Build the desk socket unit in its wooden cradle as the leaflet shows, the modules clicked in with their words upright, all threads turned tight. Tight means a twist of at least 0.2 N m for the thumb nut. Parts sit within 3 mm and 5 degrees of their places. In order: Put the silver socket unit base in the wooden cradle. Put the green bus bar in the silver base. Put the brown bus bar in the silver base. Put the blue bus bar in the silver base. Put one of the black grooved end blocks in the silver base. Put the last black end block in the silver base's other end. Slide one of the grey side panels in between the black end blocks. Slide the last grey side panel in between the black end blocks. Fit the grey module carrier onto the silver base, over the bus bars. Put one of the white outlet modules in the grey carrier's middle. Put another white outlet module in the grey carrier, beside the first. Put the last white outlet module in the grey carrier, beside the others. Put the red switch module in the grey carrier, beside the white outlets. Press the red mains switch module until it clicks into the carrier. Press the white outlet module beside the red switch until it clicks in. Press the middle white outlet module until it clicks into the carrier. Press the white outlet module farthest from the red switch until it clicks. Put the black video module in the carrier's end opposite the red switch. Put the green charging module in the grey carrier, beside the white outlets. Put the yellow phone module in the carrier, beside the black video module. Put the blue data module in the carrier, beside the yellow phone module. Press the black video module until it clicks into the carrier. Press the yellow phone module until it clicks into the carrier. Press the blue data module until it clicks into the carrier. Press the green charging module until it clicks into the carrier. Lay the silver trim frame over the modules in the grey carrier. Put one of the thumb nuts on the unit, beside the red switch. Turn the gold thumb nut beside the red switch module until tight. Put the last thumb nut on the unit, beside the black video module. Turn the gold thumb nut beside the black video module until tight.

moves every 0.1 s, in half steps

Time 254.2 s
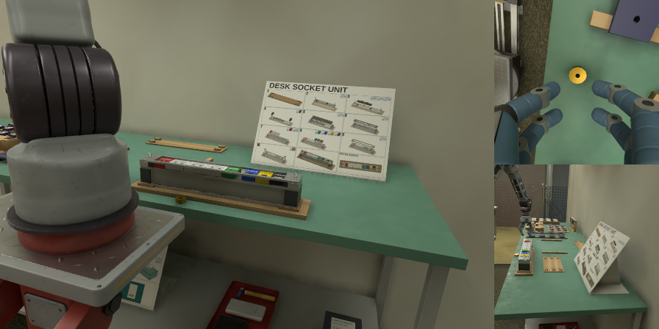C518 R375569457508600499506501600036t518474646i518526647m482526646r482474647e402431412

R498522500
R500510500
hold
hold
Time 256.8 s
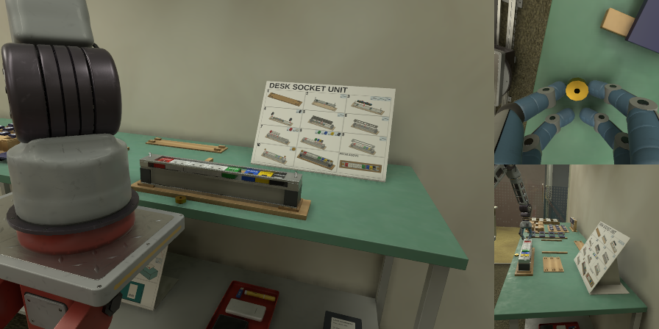C518 R375579458507600500495500600023t518481647i518521646m482510647r482490647e398436417

Rm500495500r500505500
Rt500501500i500499500m500499500r500501500
Rt500508497i500489496m500490495r500510495
Rt500515494i500479492m500481489r500519489
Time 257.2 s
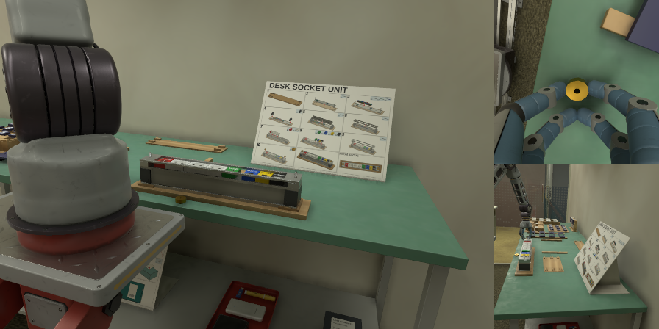C518 R375579458507600500495500600020t518483646i518519646m482506646r482494646e398436417

Rt500518492i500474489m500476486r500524486
hold
Rt500518493
R500496500500498500500
R502484500t500518492
R504468500500494500500
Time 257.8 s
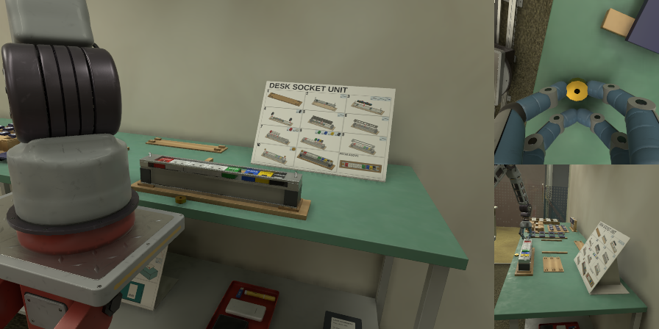C518 R375578458507600500494500600018t518484646i518518646m482505645r482495645e399436416

R516452497500482500500
R528442494500464500500
R544444491500440500500
R554454491500422500500
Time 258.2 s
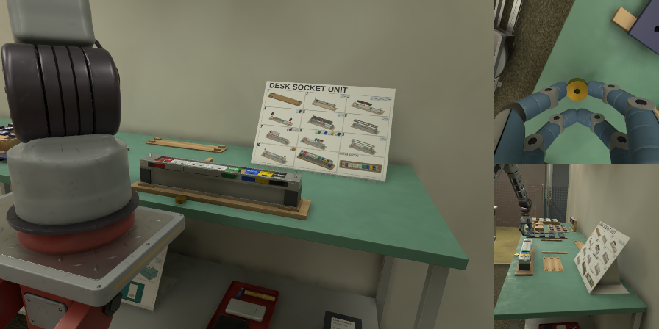C518 R380567457507600502471500596018t518484646i518518646m482505645r482495645e405428409

R563466488500410500500
R567474486500404500500
R569480486500400500500
R571484488500400498500
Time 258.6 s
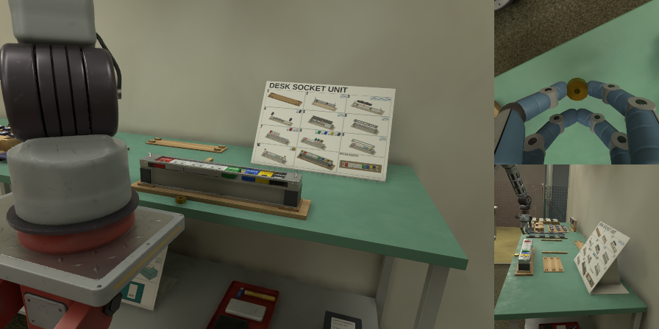C518 R393562454503600506419500558018t518484646i518518646m482505645r482495645e415422403

R571484488500402498500
R569484488500404500500
R567484488500406500500
R565486488500406498500
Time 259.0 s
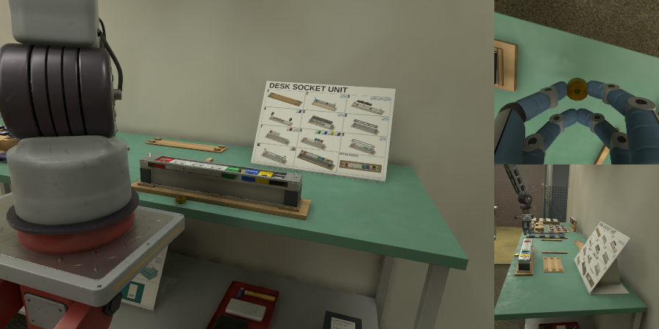C518 R407558452499600507400499495018t518484646i518518646m482505645r482495645e425418398

R563486486500408498500
R563486488500408500500
R567486488500410500500
R569486488500410500500
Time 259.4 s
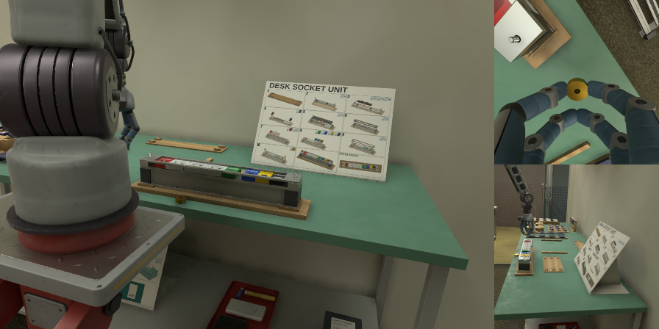C518 R420556450494600505422499437018t518484646i518518646m482505645r482495645e432415394

R571486486500422498500
R569488488500438498500
R561492488500460498500
R550500491500480500500
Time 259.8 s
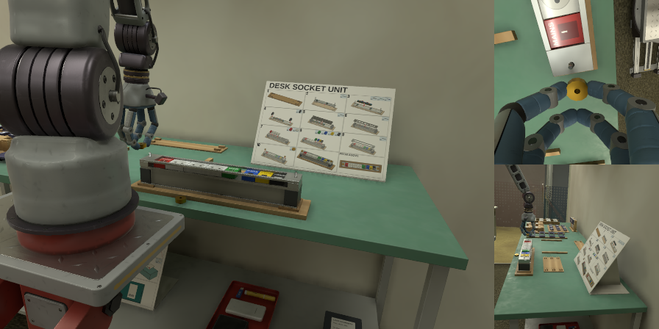C518 R434553447493600502457499410018t518484646i518518646m482505645r482495645e438414391

R532504494500492500500
hold
R502500500500500498500
hold
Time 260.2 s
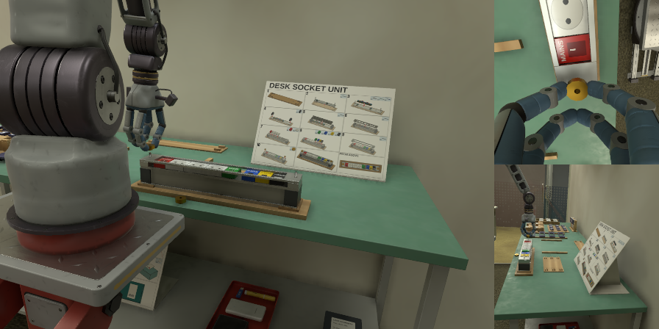C518 R438554446493600502460499408018t518484646i518518646m482505645r482495645e440414391

hold
R502504500
R502510500502500502500
R502512500
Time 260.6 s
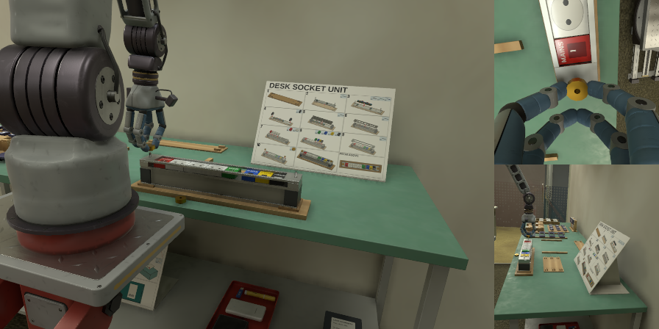C518 R438555446493600503460500408018t518484646i518518646m482505645r482495645e440414392

R502510500
R500508500
R500510500
R500510500
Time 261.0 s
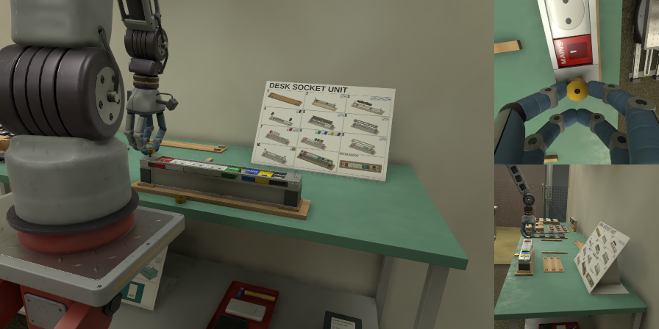C518 R438557446492600503460500408018t518484646i518518646m482505645r482495645e440415393

R500508500
R500504500
hold
hold
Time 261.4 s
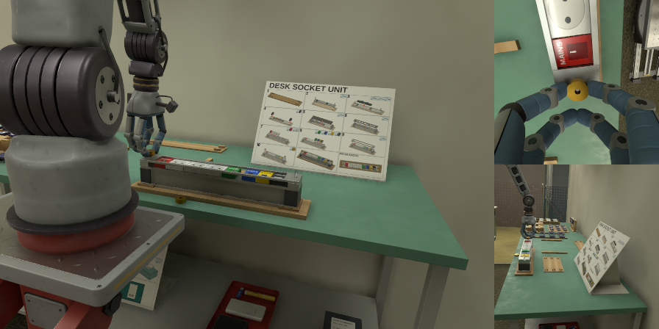C518 R438558446492600503460500408018t518484646i518518646m482505645r482495645e440415395

R504500502500524500500
R506500506500554500500
R508500508500584500500
R510500507500600500500
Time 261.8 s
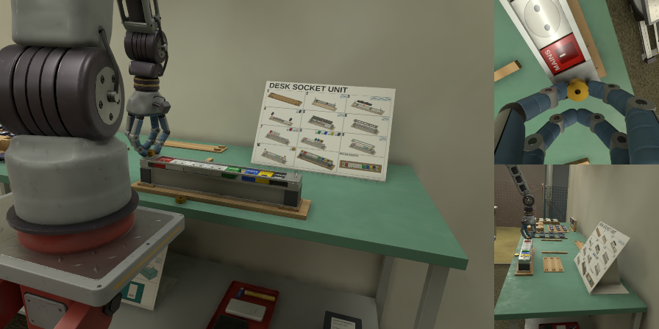C518 R439558447494600505433500426018t518485646i518519646m482505645r482495645e440415394

R512500505500608500500
R514500503500610500500
R514500499500610500500
R514500497500610500500
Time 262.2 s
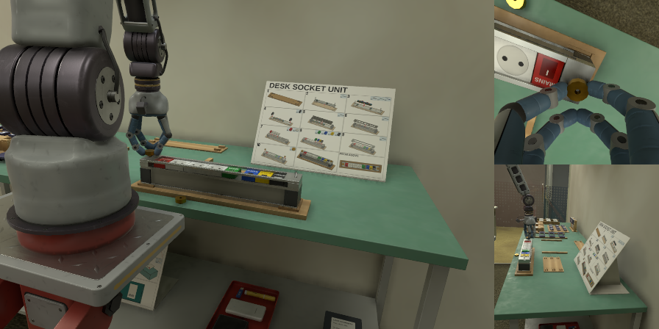C518 R442558448500600508400500501018t518484646i518518646m482505645r482495645e440415394

R512500495500610500500
R512500493498610500500
R509500489498610500500
R507500488500610500500
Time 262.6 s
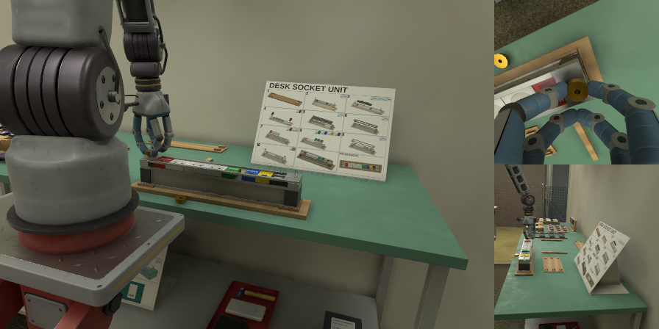C518 R444558447505600505428500569018t518484646i518518646m482505645r482495645e440415394

R505500486500612500500
R503500486500616500500
R501500486500620500500
R497500486500620500500
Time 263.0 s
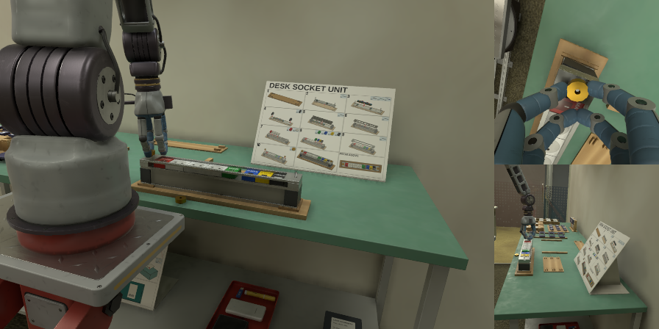C518 R445558444508600500500500600018t518484646i518518646m482505645r482495645e439415394

R493500486500620500500
R491500488500620500500
R489500489500620500500t501516493i499475489
R488500493500620500500
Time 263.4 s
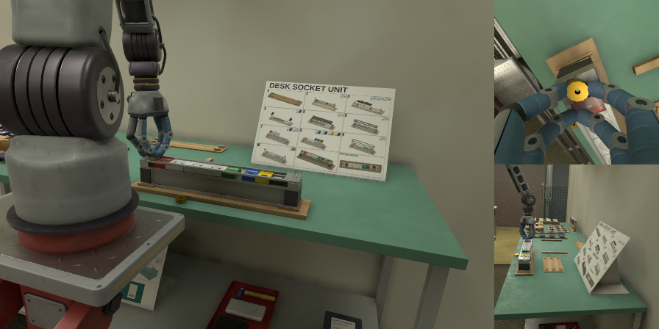C518 R444558441506600494574500568018t518484646i518518646m482505645r482495645e439415395

R486500495500620500500
R484500499500620500500
R484500501500620502500
R484500505500618502500
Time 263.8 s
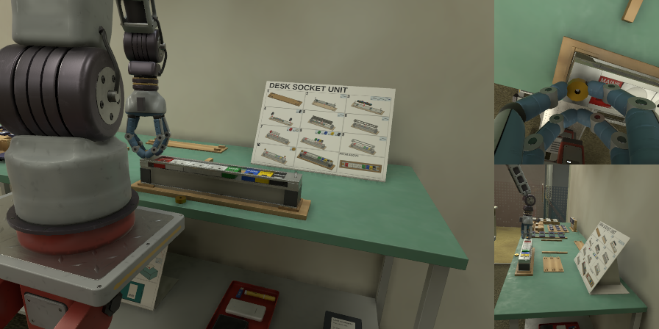C518 R441558440500600491600500502018t518484646i518518646m482505645r482495645e440416396

R486500507500618500500
R487500511500620500500
R489500513502620500500
R493500514500618500500
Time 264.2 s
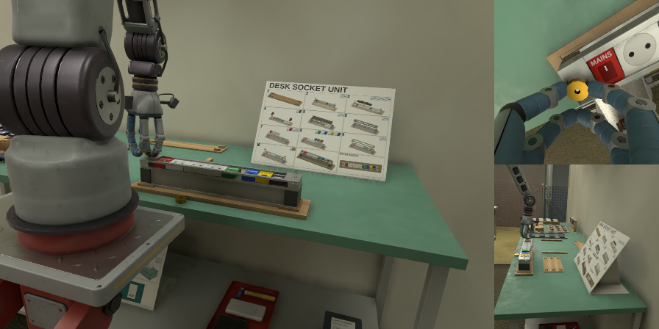C518 R438558442493600495561500421018t518484646i518518646m482505645r482495645e440415395

R495500514500612500500
R499500512500598500500
R501500510500574500500
R500500506500540500500
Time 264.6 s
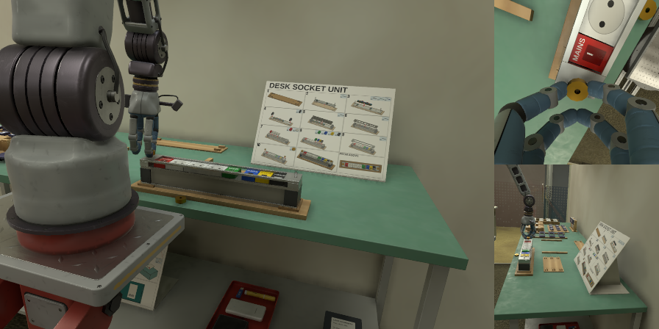C518 R437558445492600499504499400018t518484646i518518646m482505645r482495645e440415395

hold
R502500500
hold
Rt500515494i499477490m500480489r500521489
R500500498t500507498i500489497m500490496r500510496
R498502498500496498500t500499500i500500501m500499500r500500501
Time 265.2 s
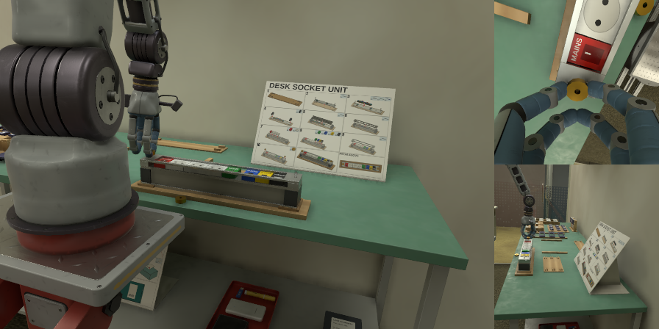C518 R437558445492600500502500400019t518484646i518518646m482505645r482495646e440415395

R496502496i500501500m500501500r500499500
R498502498500494498500
R500500496500480500500t500500499i500501499m500501499r500500498
R500500492500458500500t500499499i500502499m500501499r500499499
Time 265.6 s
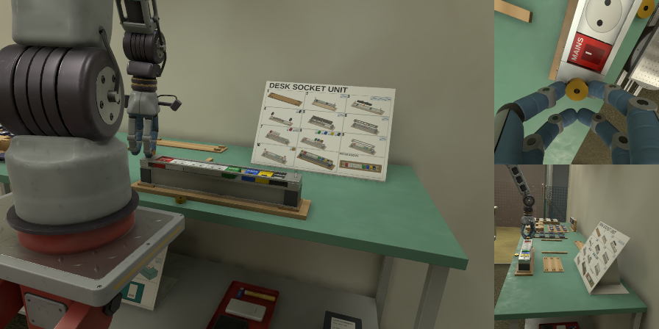C518 R437558444493600499508500400023t518482646i518520646m482507646r482493646e440415395

R501500488500426500500t500495500i500506500m500506500r500494500
R505500486500398500500t500490500i500508500m500513501r500486501
R509500485500382500500t500490500i500506501m500515501r500485501
R511500487500378500500t500496501m500512501r500488501
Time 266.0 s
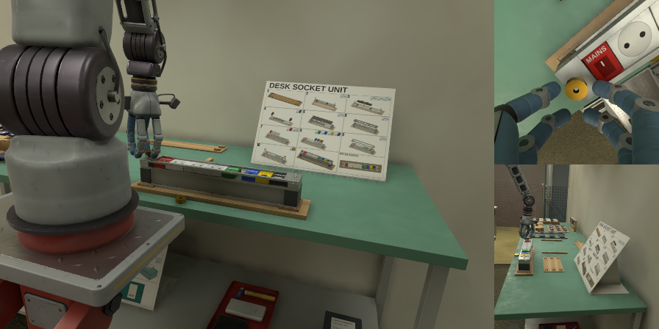C518 R438558442494600495566500425038t518473646i518527646m482518646r482482646e440415395

R516500491500376500500t500501500i500500501
R518500495500376500500t500504500i500498500
R518500497500376500500i500497500
R516500501500376500500r500499500
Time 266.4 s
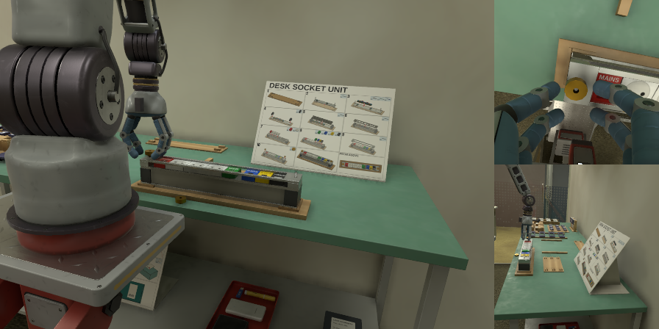C518 R441558440500600493600500501036t518475646i518526647m482524647r482476647e440415395

R516500505500376500500
R517500509500376500500
R513500511500376500500
R511500513500376500500
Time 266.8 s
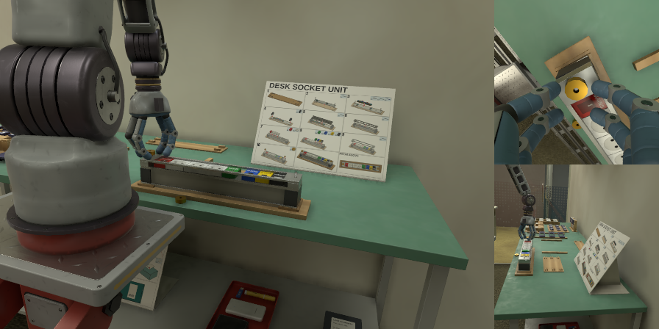C518 R445558442505600495564501577034t518475646i518525647m482524647r482476647e440415395

R507500516500376500500
R505500518500376500500
R499500518500376500500
R495500518500378500500
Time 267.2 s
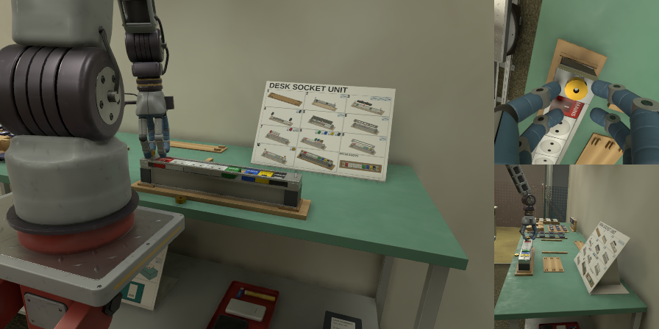C518 R446558445507600500493501600034t518475646i518525647m482524647r482476647e440415395

R491500517502378500500
R491500515500380500500
R489500511500382500500
R486502509500386500500
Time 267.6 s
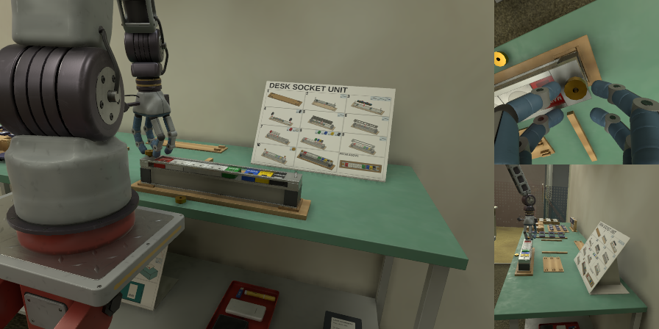C518 R444558448504600505421500562034t518475646i518525647m482524647r482476647e440415395

R484500503500388500500
R484500501500388500500
R484500499500386500500
R484500495500386500500
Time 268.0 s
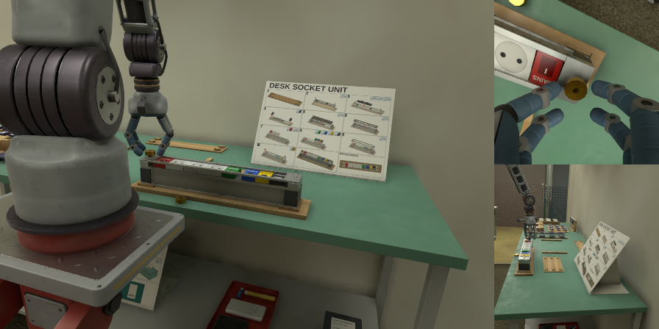C518 R440558449498600506402500478034t518475646i518525647m482524647r482476647e440415395

R486500493500390500500
R489500491500402500500
R494500492500420500500
R496500494500452500500
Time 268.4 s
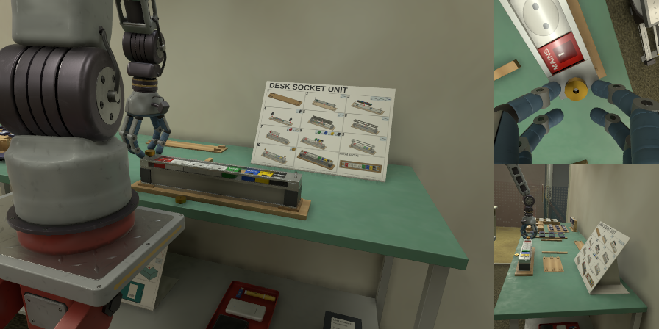C518 R438558447495600504438500421034t518475646i518525647m482524647r482476647e440415395

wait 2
R500500500500500500500
hold
Rt500503500i500496500m500496500r500504500
R500500500500502500500t500506500i500495500m500495500r500505500
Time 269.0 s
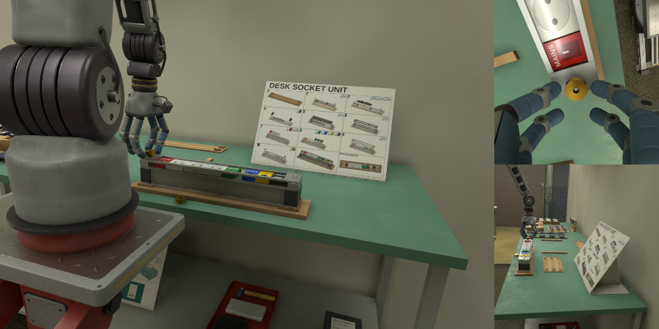C518 R438558447494600504445500417033t518476646i518524647m482524647r482476647e440415395

R500500502500504500500t500509500i500495500m500495500r500505500
Rt500504500i500495500m500495500r500505500
R502500502500516500500i500495500m500495500r500505500
R502500504500536500500t500503499i500495499m500496499r500504499
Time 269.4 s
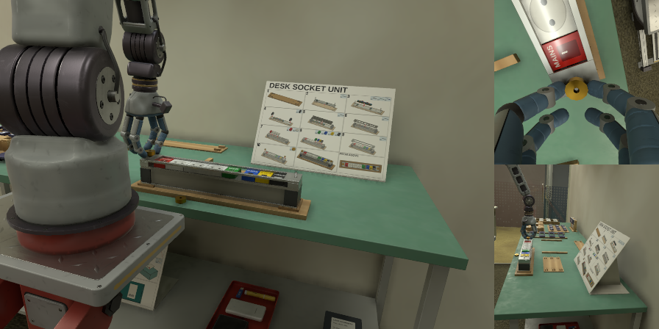C518 R438558447495600504438500421022t518481647i518519647m482517647r482483647e440415395

R506500506500564500500t500510496i500487495m500488495r500512495
R510500507500590500500t500516494i500479491m500481491r500520491
R514500507500606500500t500518492i500476489m500480490r500520490
R514498505500612500500t500518493i500476489m500486494r500514494
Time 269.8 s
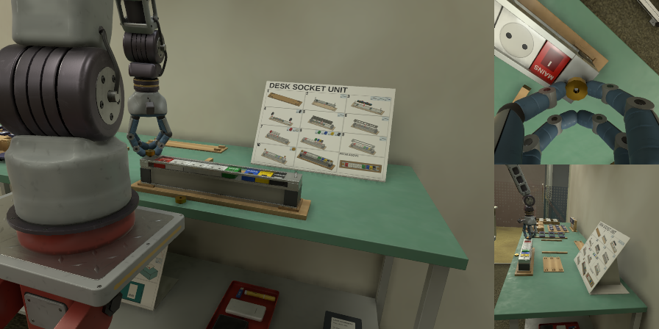C518 R440558449498600506407500463019t518483646i518517646m482506642r482494642e440415395

R516498501500614500500i500476489
R516498499500614500500
R516500495500614500500
R514500493500614500500
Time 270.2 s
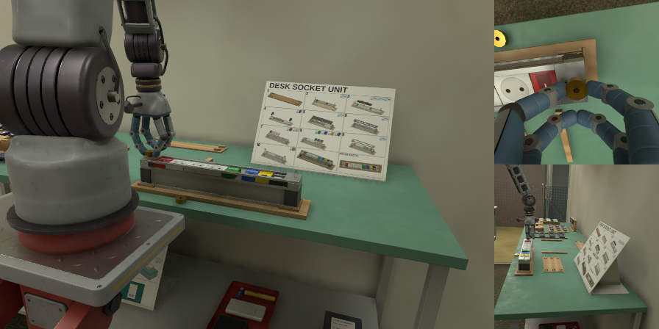C518 R444558448503600506413500549018t518483646i518517646m482505642r482494642e440415395

R511498489500618500500
R509498487500620500500
R507498484500624500500
R503500484500624500500
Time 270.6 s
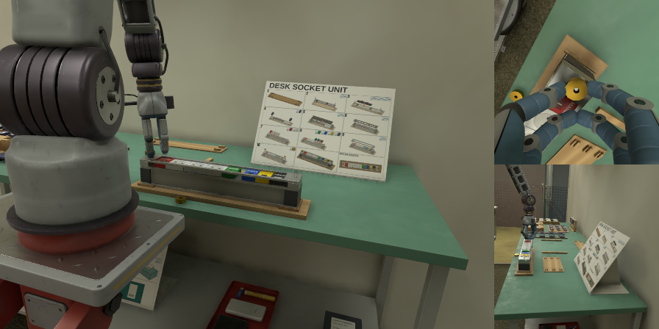C518 R446558445507600501478500598018t518483646i518517646m482505642r482494642e440415395

R501500482500624500500
R497498482500624500500
R493498484500626500500
R489500487500626500500
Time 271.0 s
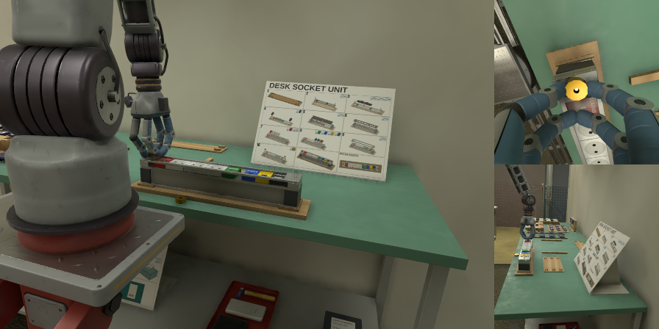C518 R445558442506600495560501580018t518483646i518517646m482505642r482494642e440415395

R485500489500624500500
R483498491502624500500
R484498495502624500500
R482498499500624500500
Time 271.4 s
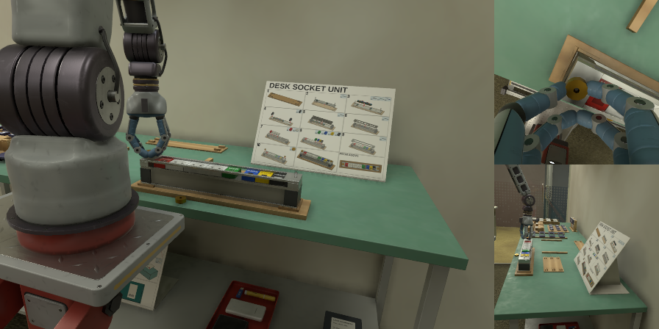C518 R442558440501600493600500507018t518483646i518517646m482505642r482494642e440415395

R482500503500624500500
R482498507500624500500
R484498509500624500500
R489498513500624500500
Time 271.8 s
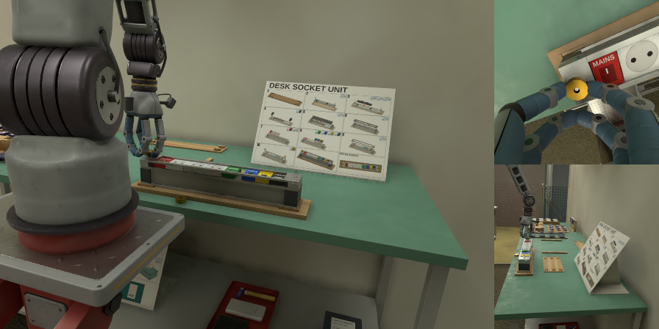C518 R438558442495600494570500428018t518484646i518518646m482505642r482494642e440415395

R491498515500622500500
R495500514500608500500
R497500512500588500500
R498498508500556500500
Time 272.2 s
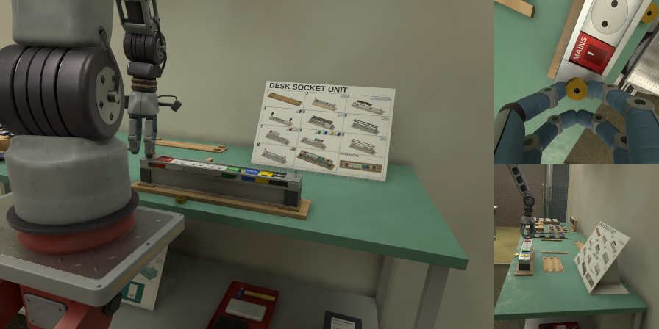C518 R437558444492600499507499400018t518484646i518518646m482505642r482494642e440416396

R500498502
hold
hold
hold
R500498500500500498500
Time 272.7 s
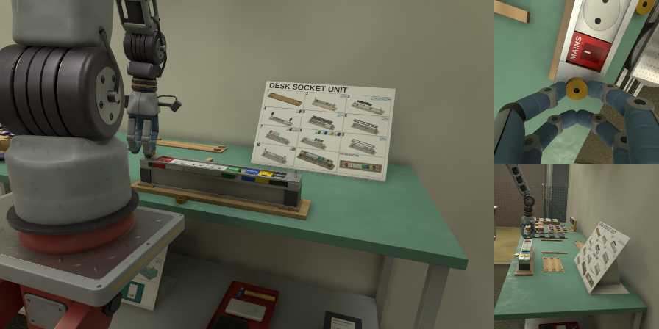C518 R437558445492600499502499400018t518483646i518518646m482505642r482494642e440415395

R500498498
hold
R502498498
Ri499476489
Ri499476489
Ri499476489
R500498500500500500500t500511496i499485495m500493497r500507497
R500498498500498500500t500502499i500497499m500499499r500501499
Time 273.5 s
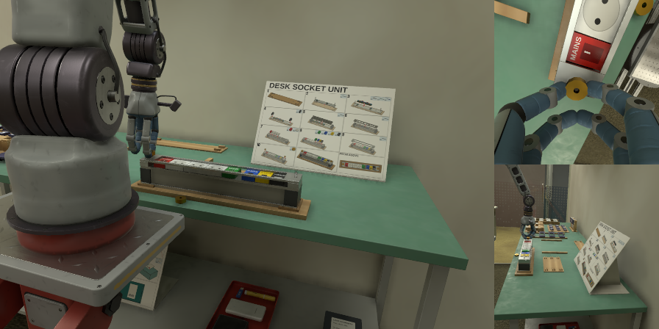C518 R437558444493600499502500400019t518483646i518518646m482506642r482494643e440415395

R500498496500488500500t500499500i500501500m500501500r500499500
R500498492500466500500
R501498490500438500500t500500499i500501500m500501500r500499500
R505500486500406500500t500500499i500501500
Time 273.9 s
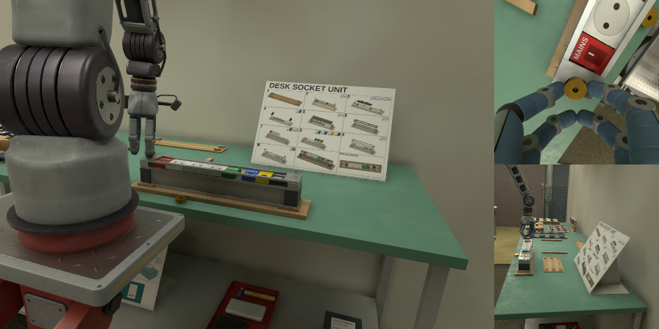C518 R437558443493600498518500402023t518481647i518519647m482507643r482493643e440415395

R509500485500386500500t500497499i500504500m500503500r500497500
R511500485500378500500t500494500i500507500m500512502r500488502
R513500489500376500500t500494500i500506500m500514503r500486503
R516500493500374500500t500497500i500502500m500512503r500488503
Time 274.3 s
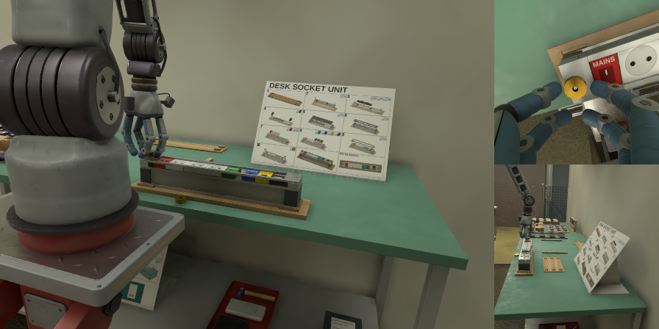C518 R439558440496600493588500452034t518475646i518525647m482516644r482484644e440415395

R518500497500374500500t500501500m500508502r500493502
R518500501500376500500r500496501
R518500503500376500500
R516500507500376500500
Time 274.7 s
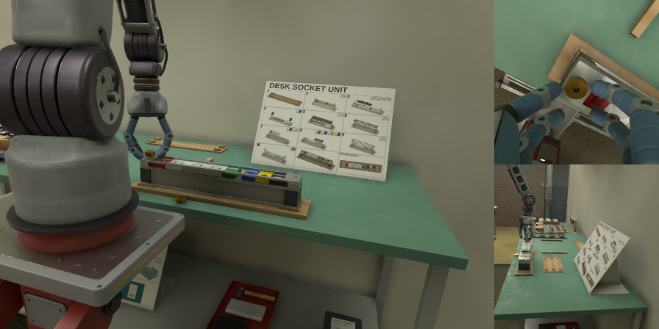C518 R443558440502600493593500536033t518476646i518525647m482523646r482477646e440415395

R515500511500376500500m500501500r500499500
R511500515500376500500
R507500516500376500500
R505500516500376500500
